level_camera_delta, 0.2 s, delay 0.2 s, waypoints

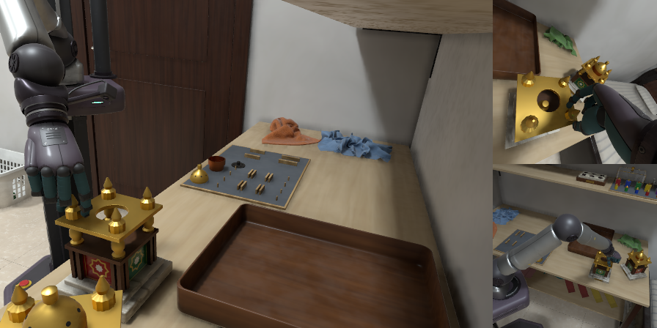R -262 299 510, 1 100 0, 54 0 -84, 7, tips 0 32 124, 30 63 126, 7 45 70, -10 41 62, -22 40 56. Camera 472, 3 37 93, 100 -8 0

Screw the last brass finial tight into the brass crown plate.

R500500500500500500493t513512499i494487497m500500499r500500499l501500499
